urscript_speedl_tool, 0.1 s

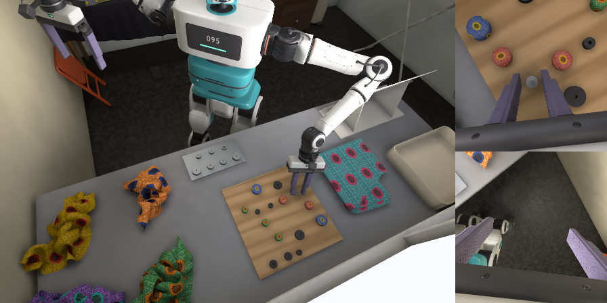R -442 530 661, 0 100 0, -94 0 34, 128. L 328 917 376, 0 92 -40, -100 0 0, 35. Base. Camera 954, 4 85 52, 100 -5 0

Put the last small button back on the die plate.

speedl(in_tool([0.000, 0.000, 0.000, 0.00, 0.00, 0.00]), a=5) # right
rq_move(0) # right
speedl(in_tool([-0.004, 0.004, 0.010, 0.00, 0.00, 0.00]), a=5) # left
rq_move(186) # left
set_base([0.000, 0.000, 0.00])
